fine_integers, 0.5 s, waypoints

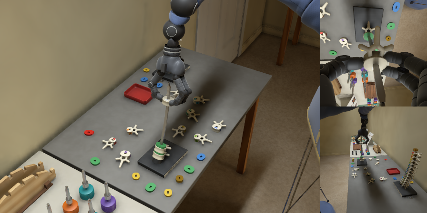R 694 -71 272, 5 34 -94, -88 47 12, 35, tips 0 -29 158, 15 29 160, -15 28 160. Base. Camera 597 1093 1183, 8 -78 -62, -99 -11 0
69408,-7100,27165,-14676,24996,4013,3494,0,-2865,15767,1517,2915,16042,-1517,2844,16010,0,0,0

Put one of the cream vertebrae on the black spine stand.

70490,-5176,15718,-13988,23656,4887,1985,0,-2068,15451,1517,2403,15926,-1517,2418,15924,3,9,1
